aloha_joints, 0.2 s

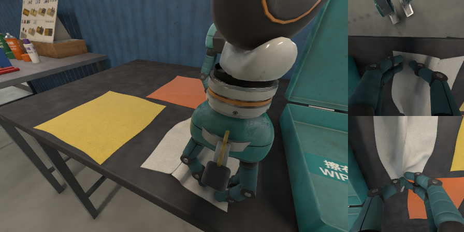R joints 87 42 -77 84 89 -82 -3, 507 -106 92, 1 0 -100, 47 88 1, 0, tips 0 -6 142, 12 5 144, -12 3 145. L joints 125 8 -125 99 -61 34 152, 329 -63 17, 0 0 -100, 47 88 0, 12, tips 0 15 145, 12 -13 146, -12 -14 146. Torso joints 486. Base. Head 0 34. Camera 197 0 240, 82 0 -57, 0 -100 0
[2.183, 0.143, -2.185, 1.728, -1.071, 0.586, 2.661, 0.09, 0.000, 0.015, 0.145, 0.012, -0.013, 0.146, -0.012, -0.014, 0.146, 1.524, 0.742, -1.350, 1.467, 1.553, -1.438, -0.050, 0.00, 0.000, -0.006, 0.142, 0.012, 0.005, 0.144, -0.012, 0.003, 0.145, 0.486, 0.000, 0.000, 0.000, -0.002, 0.602]

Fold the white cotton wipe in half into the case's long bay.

[2.184, 0.133, -2.182, 1.724, -1.070, 0.585, 2.668, 0.10, 0.000, 0.015, 0.146, 0.012, -0.014, 0.147, -0.012, -0.014, 0.146, 1.525, 0.743, -1.350, 1.469, 1.553, -1.438, -0.050, 0.00, 0.000, 0.014, 0.129, 0.012, -0.011, 0.135, -0.012, -0.017, 0.134, 0.486, 0.000, 0.000, 0.000, -0.002, 0.602]
